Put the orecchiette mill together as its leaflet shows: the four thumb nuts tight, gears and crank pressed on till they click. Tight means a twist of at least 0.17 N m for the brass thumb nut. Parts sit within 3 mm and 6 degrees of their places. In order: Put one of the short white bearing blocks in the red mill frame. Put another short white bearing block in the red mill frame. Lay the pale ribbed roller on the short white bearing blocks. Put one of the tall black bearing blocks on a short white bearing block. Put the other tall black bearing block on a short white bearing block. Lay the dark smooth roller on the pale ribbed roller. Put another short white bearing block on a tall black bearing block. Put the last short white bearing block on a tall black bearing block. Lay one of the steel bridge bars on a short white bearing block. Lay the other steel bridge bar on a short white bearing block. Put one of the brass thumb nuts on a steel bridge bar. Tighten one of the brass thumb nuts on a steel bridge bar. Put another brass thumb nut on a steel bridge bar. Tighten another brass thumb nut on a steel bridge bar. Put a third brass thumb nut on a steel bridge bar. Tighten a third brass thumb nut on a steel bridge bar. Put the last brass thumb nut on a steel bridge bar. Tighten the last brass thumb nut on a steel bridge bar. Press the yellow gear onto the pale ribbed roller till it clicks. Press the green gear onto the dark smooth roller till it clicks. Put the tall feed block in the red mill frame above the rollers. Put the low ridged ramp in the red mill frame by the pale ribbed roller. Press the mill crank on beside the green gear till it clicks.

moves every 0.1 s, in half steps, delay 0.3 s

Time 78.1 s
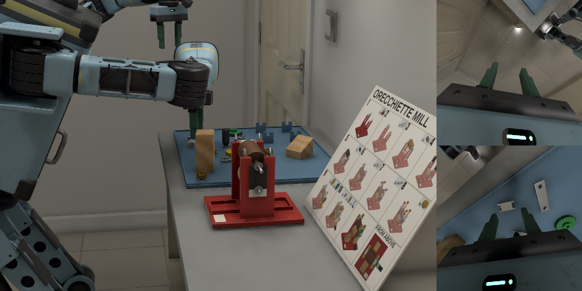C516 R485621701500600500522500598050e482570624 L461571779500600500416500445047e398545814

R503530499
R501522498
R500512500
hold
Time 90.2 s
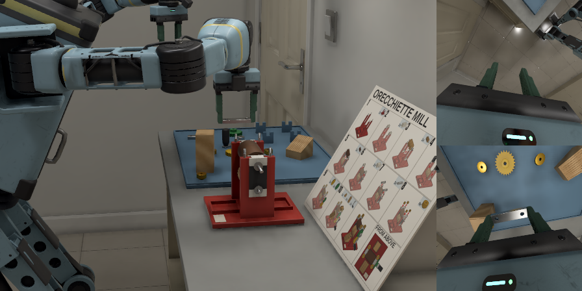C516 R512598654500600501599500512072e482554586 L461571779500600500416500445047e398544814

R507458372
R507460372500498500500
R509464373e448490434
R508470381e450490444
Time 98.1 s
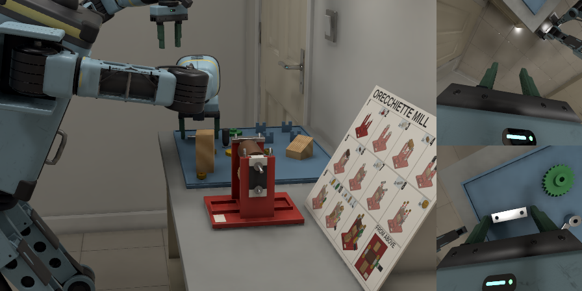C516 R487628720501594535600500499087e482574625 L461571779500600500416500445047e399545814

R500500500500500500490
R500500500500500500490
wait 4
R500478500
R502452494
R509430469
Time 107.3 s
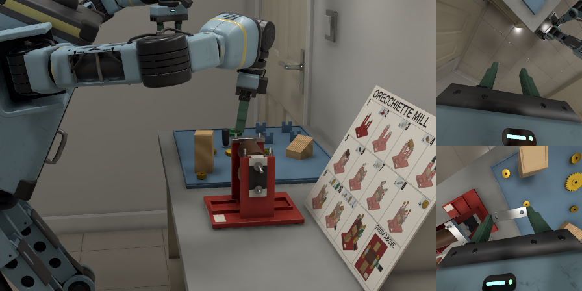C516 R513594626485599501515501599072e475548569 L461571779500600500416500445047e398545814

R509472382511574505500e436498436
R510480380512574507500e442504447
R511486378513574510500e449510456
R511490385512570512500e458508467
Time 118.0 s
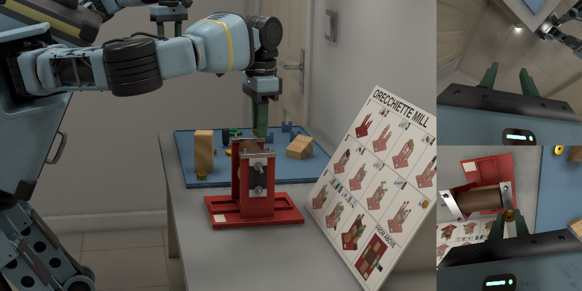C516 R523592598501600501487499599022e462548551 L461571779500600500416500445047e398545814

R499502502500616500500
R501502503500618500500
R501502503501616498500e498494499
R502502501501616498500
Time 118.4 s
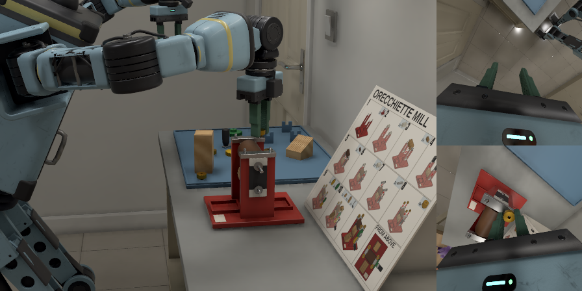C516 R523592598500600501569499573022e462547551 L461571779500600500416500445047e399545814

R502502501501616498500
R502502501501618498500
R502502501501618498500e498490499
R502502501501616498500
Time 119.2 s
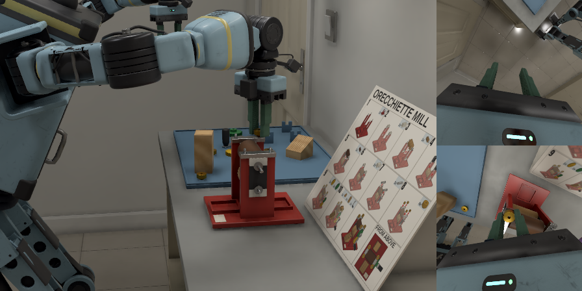C516 R522592598500600501558501418022e461545551 L461571779500600500416500445047e398544814

R502502501500616500500
R503502499500616500500
R503502499500618500500
R503502499500618500500e497490501 Le500502500
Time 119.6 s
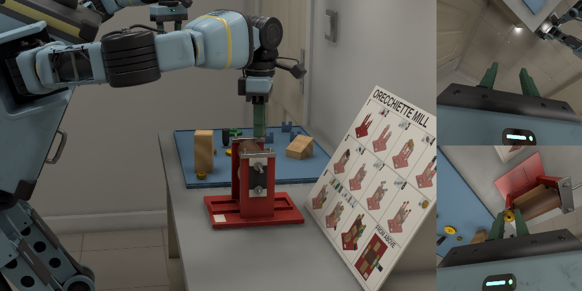C516 R522592598500600501473501404022e461544551 L461571779500600500416500445047e398544814

R503502499500616500500
R503502499500616500500
R501500498500610500500
R501500498500568500500
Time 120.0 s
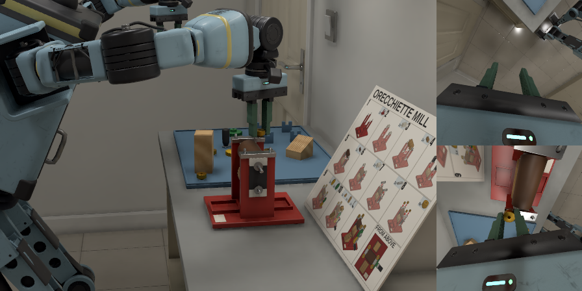C516 R522592598500600501408501460022e461543551 L461571779500600500416500445047e398544814

R501500498500524500500
hold
hold
R501502498498450499512
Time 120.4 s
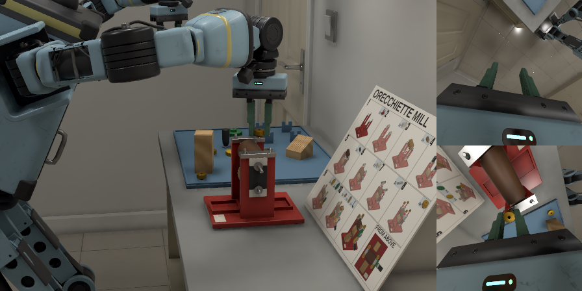C516 R522592598500600501402500522022e461542551 L461571779500600500416500445047e398545814

R501502498498402499500e502502501
R500500500500384500500
R500500500500382500500
R500502500500384500500e501504498
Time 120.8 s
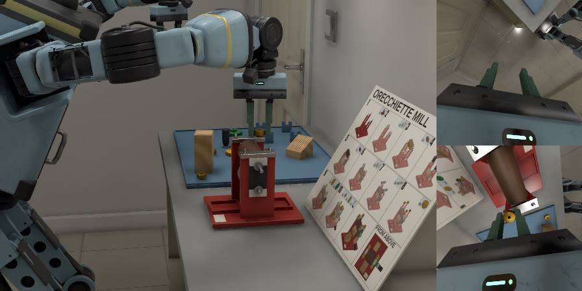C516 R522592598501600501400501497032e461543551 L461571779500600500416500445047e398545814

R500500500500384500500
R500498500500382500500
R500500500500382500500
R500500500498382499500e504500502
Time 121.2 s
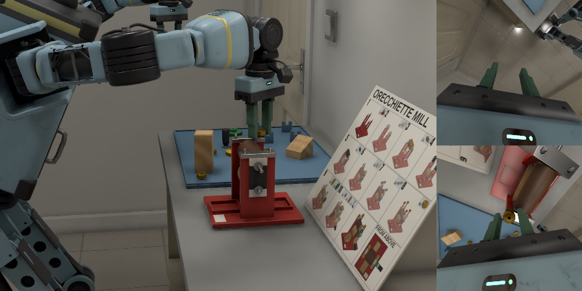C516 R523592598501600501439501421034e461544551 L461571779500600500416500445047e398544814

R500502500498384499500
R500500500500384500500
R500498500500384500500
R502500501500384500500e500498500
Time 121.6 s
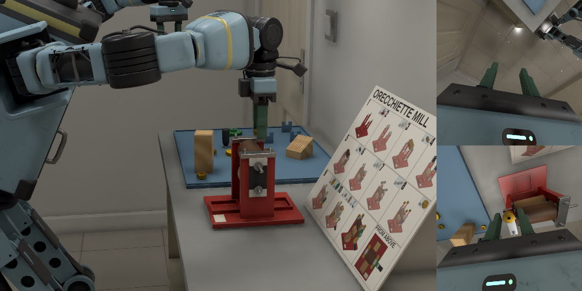C516 R523593598501600501523500403034e461545551 L461571779500600500416500445047e398544814

R502500501499384502500
R500500500500382500500
R500502500500384500500
R500500500500384500500
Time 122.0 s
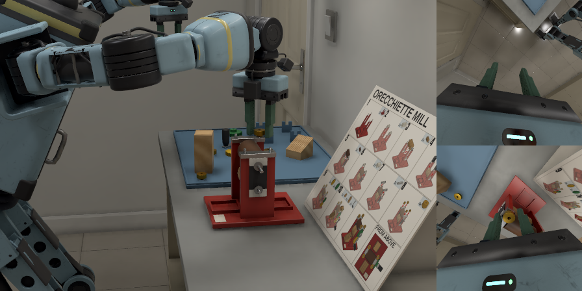C516 R523592598501600501590500456034e461545551 L461571779500600500416500445047e398544814

R500500500500382500500e500498500
R500500500500384500500
R499498502498384499500
R498502499497382501500
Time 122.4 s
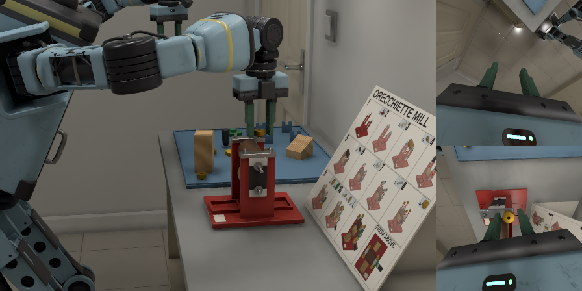C516 R523592598501600501585499552034e462547551 L461571779500600500416500445047e398544814

R500500500499384502500
R500500500500384500500
R500500500500398500466e500498500
R500500500500482500500
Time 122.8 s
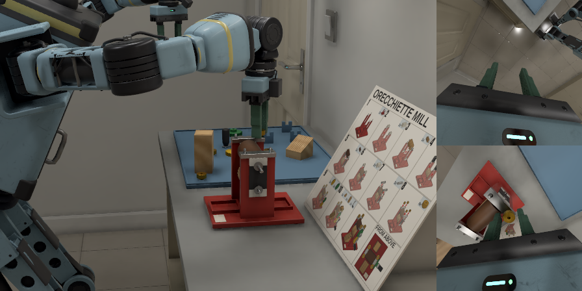C516 R522592598500600501525499597034e462548551 L461571779500600500416500445047e398544814

R500498500500570500500
R500500500500610500500
R500500500500616500500e498496499
R499500502500616500500
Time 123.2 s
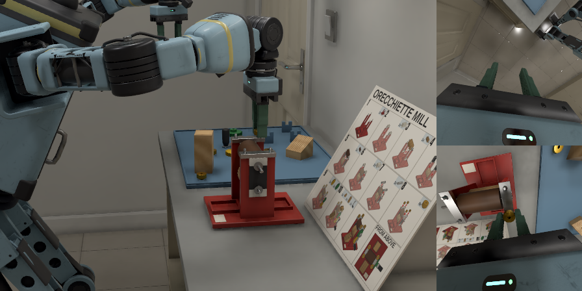C516 R523592598501600501488499599024e462548551 L461571779500600500416500445047e398544814

R499500502500618500500
R501500503501618498500e498492499
R501500503501616498500
R501500503501616498500
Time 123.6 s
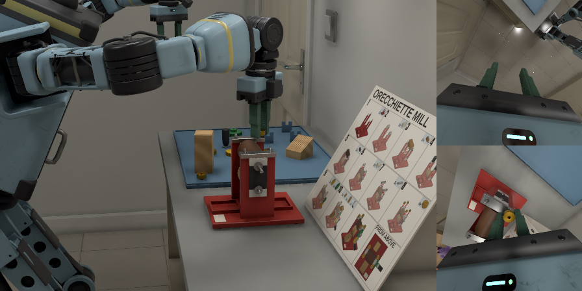C516 R523592598500600501568499573024e462547551 L461571779500600500416500445047e398544814

R502500501501616498500
R502500501501616498500e498492499
R502500501501616498500
R502500501501618498500
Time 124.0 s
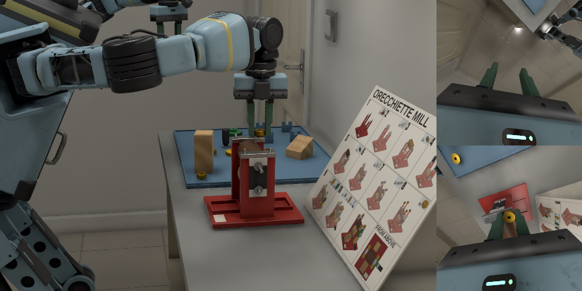C516 R522592598500600501600500493024e462546551 L461571779500600500416500445047e398545814

R502500501501616498500
R502500501501616498500e500492500
R502500501501616498500
R502500501499618497500
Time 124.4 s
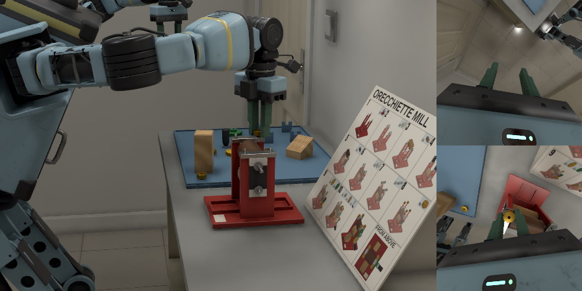C516 R522592598500600501557501418024e462546551 L461571779500600500416500445047e398544814

R502500501500618500500e500494500
R503500499500616500500
R503500499500616500500
R503500499500616500500e499492502 Le500502500
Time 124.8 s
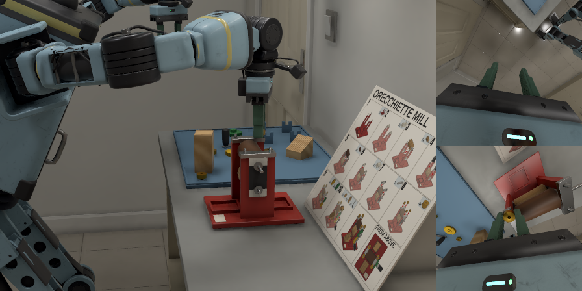C516 R522592598501600501473501404024e461545551 L461571779500600500416500445047e398544814

R503500499500618500500
R503500499500618500500
R501500498500610500500
R501500498500568500500
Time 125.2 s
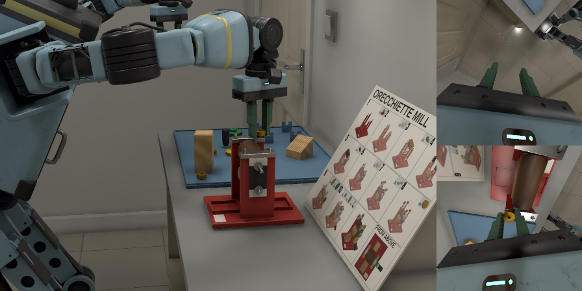C516 R522592598500600501409501460024e461543551 L461571779500600500416500445047e398544814

R501500498500524500500
hold
hold
R501500498500450500510e499492502
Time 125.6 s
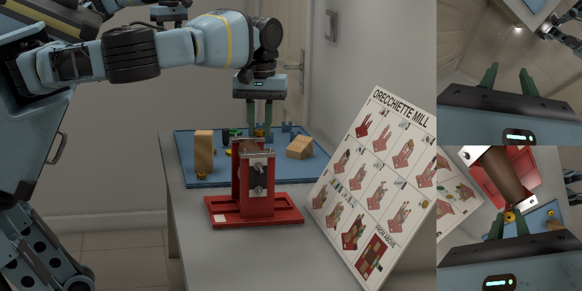C516 R522592598500600501402500522024e461543551 L461571779500600500416500445047e398544814

R501500498500400500500
R500500500500382500500
R500502500498384499500
R500500500498384499500
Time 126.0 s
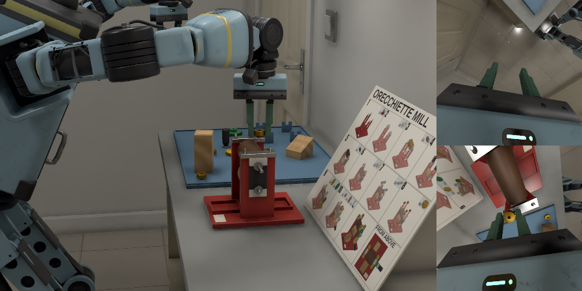C516 R523592598500600501400500497033e461542552 L461571779500600500416500445047e398544814

R500500500500384500500
R500500500500384500500e501502498
R500500500500382500500
R500500500500382500500
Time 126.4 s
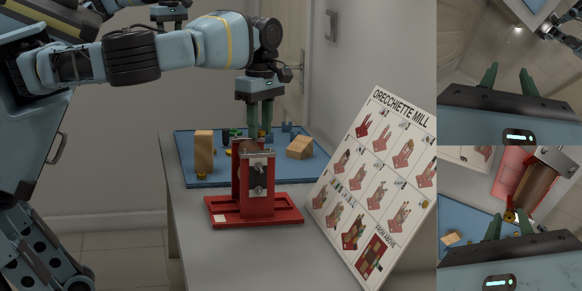C516 R523592598501600501439501421034e461544551 L461571779500600500416500445047e398544814

R500502500499384502500
R500500500500384500500e502500501
R500500500500384500500
R500498500500384500500
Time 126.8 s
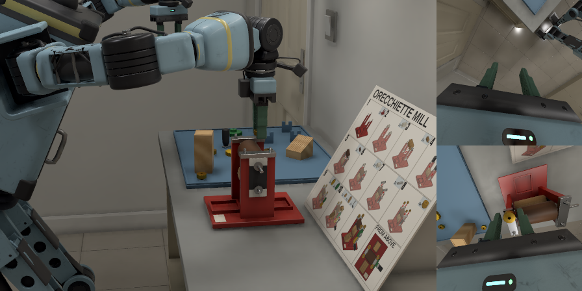C516 R522593598501600501523501403034e461545551 L461571779500600500416500445047e398544814

R500500500500384500500
R502500501500382500500e500500500
R500500500500382500500
R500500500500384500500
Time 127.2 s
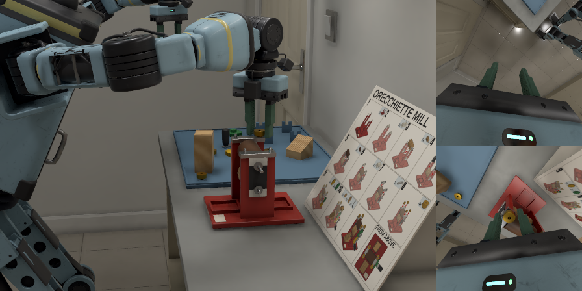C516 R523592598500600501590500456034e462546551 L461571779500600500416500445047e398544814

R500500500500384500500
R500500500500384500500e500498500
R500500500498384499500
R500500500498384499500
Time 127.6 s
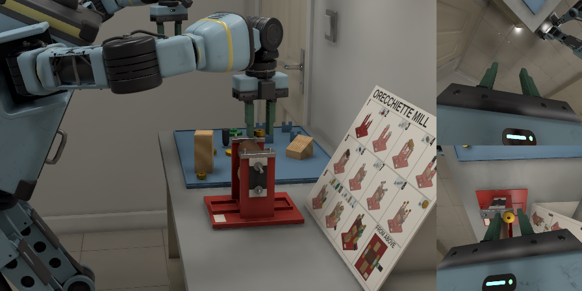C516 R523592598501600501591499542034e462547551 L461571779500600500416500445047e398544814

R500502500499384502500
R500500500499384502500
R500500500500400500466
R500500500500482500500e498494499
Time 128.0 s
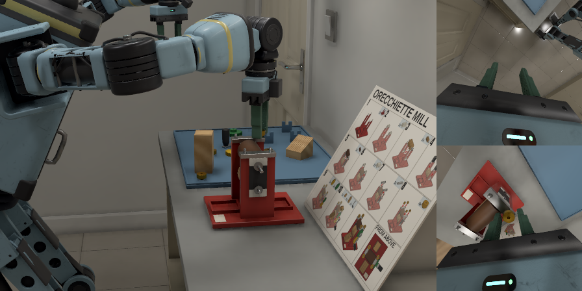C516 R523593598501600501525499597034e462547551 L461571779500600500416500445047e398544814

R500500500500568500500
R500500500500608500500
R499500502500618500500
R499500502500618500500e498494499
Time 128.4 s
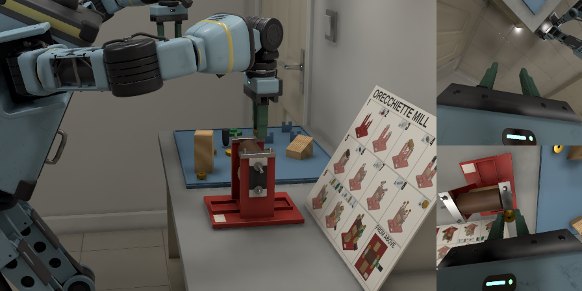C516 R523593598500600501487499599023e462548551 L461571779500600500416500445047e398544814

R499500502500616500500
R501500503500616500500
R501500503500616500500
R501500503501616498500e498492499
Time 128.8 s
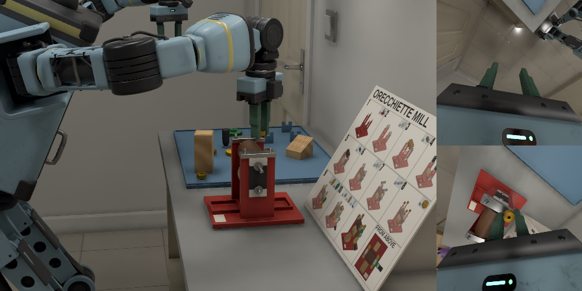C516 R523593598500600501569499573022e462547551 L461571779500600500416500445047e398544814

R501500503501618498500
R501500503501616498500
R502500501501618498500
R502500501501618498500e498492499
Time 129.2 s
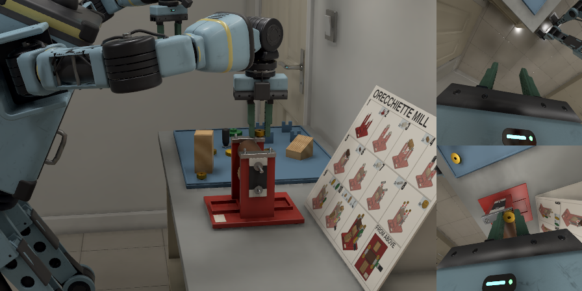C516 R522593598500600501600500493022e462547551 L461571779500600500416500445047e398544814

R502500501501618498500
R504500502501616498500
R504500502500616500500
R502500501500618500500e500492500
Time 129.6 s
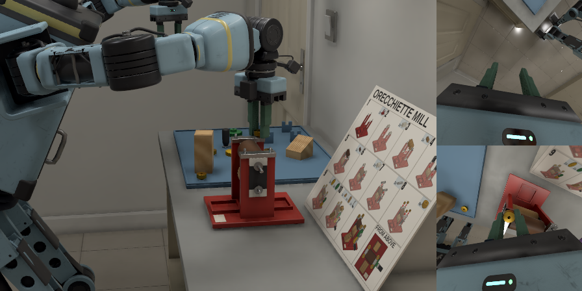C516 R522593598500600501558501418022e461546551 L461571779500600500416500445047e398544814

R502500501498618499500
R503500499498616499500
R503500499501616498500e500494500
R503500499500618500500
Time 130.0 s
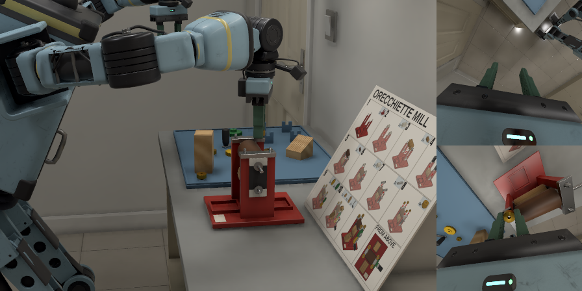C516 R522593598500600501473501404022e461545551 L461571779500600500416500445047e398544814

R503500499500616500500
R503500499498616499500e499490502 Le500502500
R501500498498608499500
R501500498500566500500
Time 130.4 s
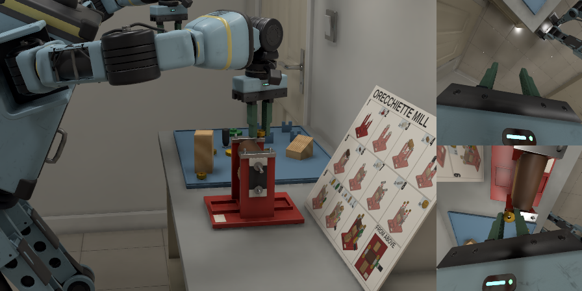C516 R522593598500600501408501460022e461543551 L461571779500600500416500445047e398544814

R501500498500524500500
hold
hold
R501500498500450500512
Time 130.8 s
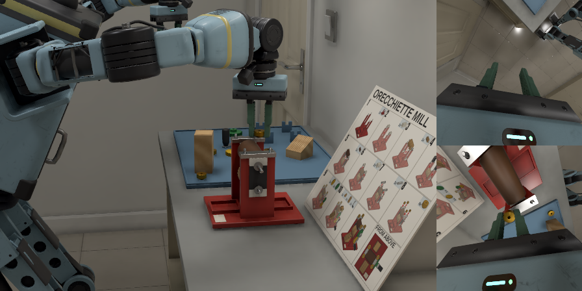C516 R522593598500600501402500522022e461542552 L461571779500600500416500445047e398544814

R501500498500402500500
R500500500500384500500e500504500
R500498500500382500500
R499498502500384500500
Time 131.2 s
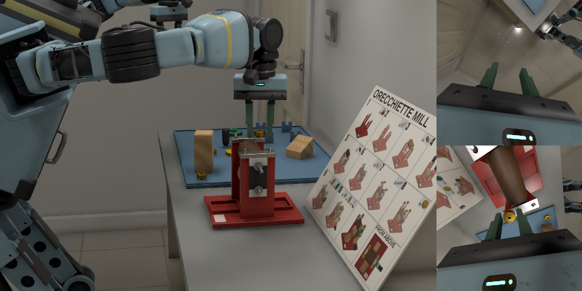C516 R523593598500600501401500486034e461543551 L461571779500600500416500445047e398544814

R500500500500384500500
R500502500500384500500e501502498
R500500500500384500500
R500500500500382500500
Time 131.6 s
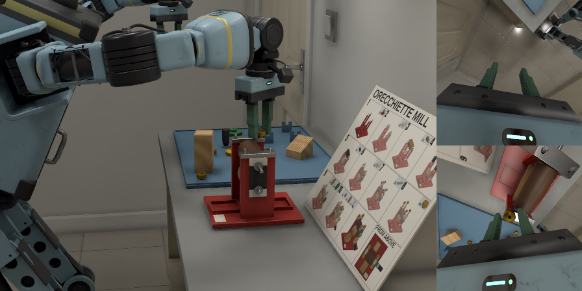C516 R522593598500600501439501421034e461544551 L461571779500600500416500445047e398544814

R500500500500382500500
R500500500500384500500e497500497
R500500500500384500500
R500500500500384500500
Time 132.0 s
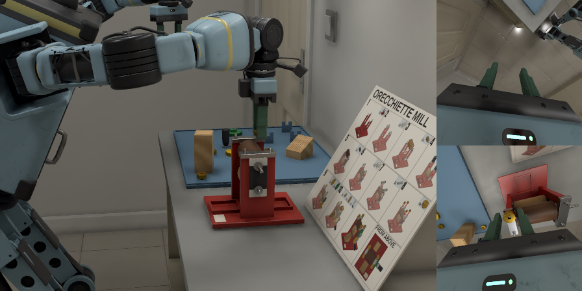C516 R523593598500600501523501403034e462545551 L461571779500600500416500445047e398544814

R502500501500384500500
R500502500500384500500e500498500
R500500500500384500500
R500498500500384500500
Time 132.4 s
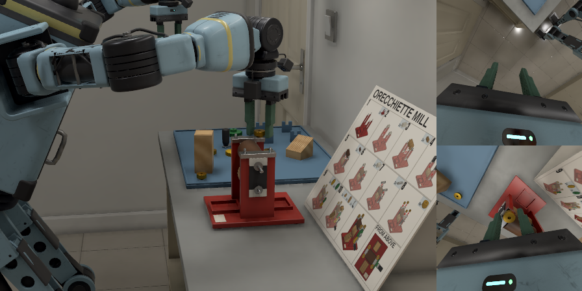C516 R523593598500600501590500456034e462546551 L461571779500600500416500445047e398544814

R500500500500384500500
R500500500500384500500
R500502500500382500500
R500500500500384500500e500498500
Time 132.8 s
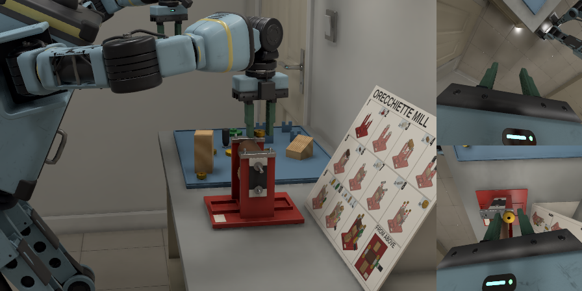C516 R523593598501600501591499542034e462547551 L461571779500600500416500445047e398544814

R500500500498384499500
R500500500498382499500
R500500500499400502466
R500500500499482502500
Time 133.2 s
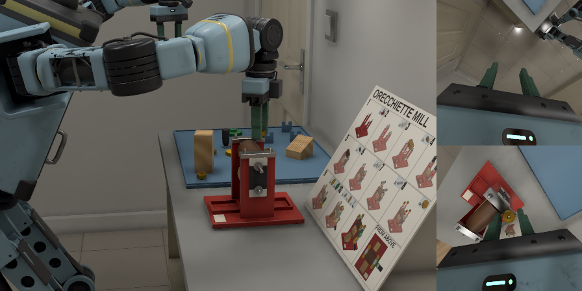C516 R523593598501600501525499597034e462548551 L461571779500600500416500445047e398544814

R500500500500570500500e498496499
R499500502500610500500
R499500502500616500500
R499500502500616500500e496490498
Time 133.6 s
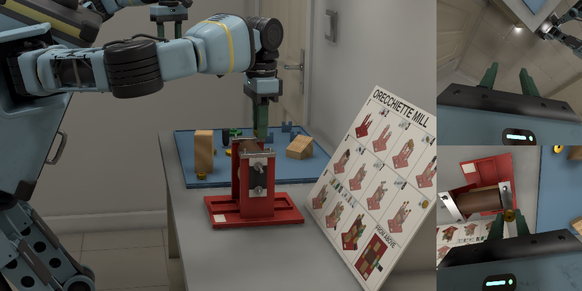C516 R523593598500600501487499599024e462549551 L461571779500600500416500445047e398544814

R499500502500616500500
R499500502501618498500
R501500503501616498500
R501500503501616498500
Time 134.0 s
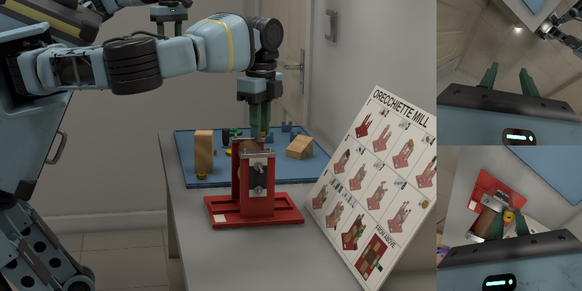C516 R523593598500600501569499573024e462547551 L461571779500600500416500445047e398544814

R501500503501618498500e498492499
R501500503501616498500
R501500503501616498500
R504500502501616498500
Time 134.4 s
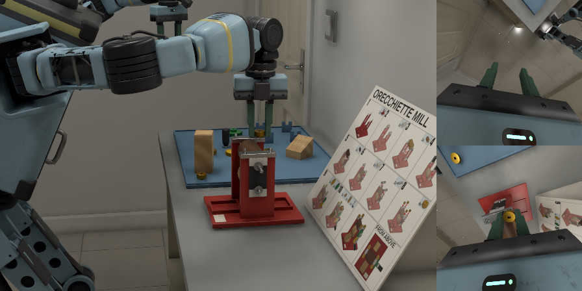C516 R522593598500600501600500493024e462547551 L461571779500600500416500445047e398544814

R504500502501616498500e498492499
R504500502501618498500
R504500502501618498500
R504500502499618497500
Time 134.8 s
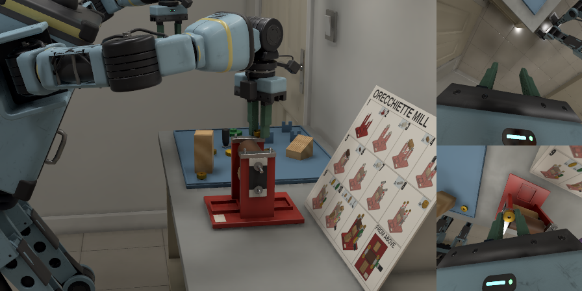C516 R522593598500600501558501419024e462546551 L461571779500600500416500445047e398544814

R504500500499618497500e500490500
R503500499501616498500
R503500499500618500500
R503500499500618500500
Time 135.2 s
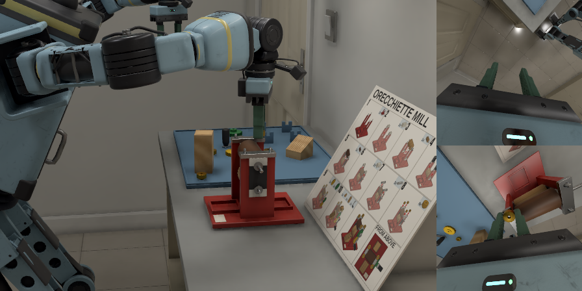C516 R522593598500600501473501404024e461545551 L461571779500600500416500445047e398544814

R502500501500612500500e500492500
R500500500501584498500 Le502506501
R500500500500556500500
R500500500500544500500e499494502
